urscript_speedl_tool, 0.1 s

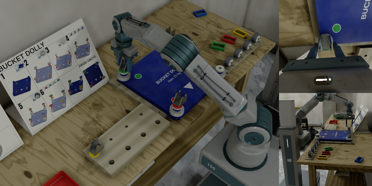R -54 1104 1221, 0 100 0, 74 0 -68, 48. Base. Camera 1200, 1 72 69, 100 -1 0

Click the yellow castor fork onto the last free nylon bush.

speedl(in_tool([-0.009, 0.007, -0.150, 0.00, 0.00, 0.00]), a=5)
rq_move(145)
set_base([0.000, 0.000, 0.00])
